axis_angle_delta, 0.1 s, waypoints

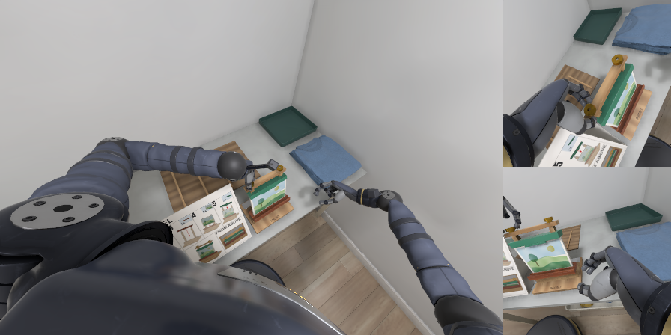R 499 -123 944, -44 62 -65, 82 58 0, 25, tips 16 27 124, 23 68 126, 7 67 125, -10 40 66, -22 39 60. L 403 149 1040, -11 -19 -98, -92 -34 18, 29, tips 15 -25 124, 24 -69 125, 6 -69 125, -10 -40 61, -22 -40 55. Base. Head 22 55. Camera 117 27 1586, 53 22 -82, 38 -93 0

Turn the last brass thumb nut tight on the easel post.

right position: 0.0 0.0 0.0; rotation: -0.61 -0.60 0.52 0.6; gripper: 2.5; thumb: 0.0 0.0 0.0; index: 0.0 0.0 0.0; middle: 0.0 0.0 0.0; ring: 0.0 0.0 0.0; little: 0.0 0.0 0.0
left position: 0.0 0.0 -0.1; rotation: 0.15 0.20 0.97 22.5; gripper: 3.0; thumb: 0.0 0.0 0.0; index: 0.0 -0.1 0.0; middle: 0.0 0.0 0.0; ring: 0.0 0.0 0.2; little: 0.0 0.0 0.2
base: 0.0 0.0 0.0
head: -0.1 0.0
